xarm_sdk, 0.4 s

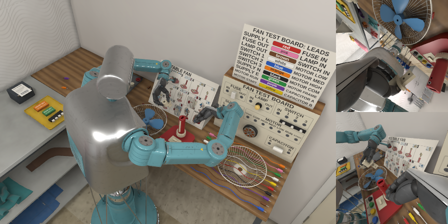R 467 -87 221, -74 25 -63, 49 83 -25, 0, tips 15 41 124, 21 51 126, 4 49 125. L 386 105 240, -18 -97 -14, 87 -22 44, 22, tips 15 -28 124, 21 -64 125, 4 -65 126. Base. Camera -235 -810 1281, 41 57 -71, 83 -56 2
right.set_servo_cartesian([467.1, -87.3, 221.1, -158.2, -47.7, 132.9])
right.set_gripper_position(0)
right.move_thumb(14.6, 41.0, 123.5)
right.move_index(21.2, 50.8, 125.7)
right.move_middle(3.9, 49.4, 124.5)
left.set_servo_cartesian([385.8, 105.3, 240.0, 108.0, 62.1, 5.9])
left.set_gripper_position(190)
left.move_thumb(15.3, -27.7, 124.0)
left.move_index(20.7, -64.0, 124.8)
left.move_middle(3.9, -64.5, 125.6)
base.move(0.0, 0.0, 0.0)

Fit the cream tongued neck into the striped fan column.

right.set_servo_cartesian([467.2, -87.1, 221.0, -158.2, -47.7, 132.9])
right.move_thumb(15.5, 43.0, 123.0)
right.move_index(21.6, 48.5, 124.2)
right.move_middle(3.9, 49.6, 124.0)
left.set_servo_cartesian([402.2, 46.9, 252.6, 109.5, 79.6, 16.3])
left.set_gripper_position(59)
left.move_thumb(15.3, -46.7, 118.0)
left.move_index(20.1, -53.1, 121.8)
left.move_middle(4.2, -57.2, 123.1)
base.move(0.0, -0.1, 0.0)
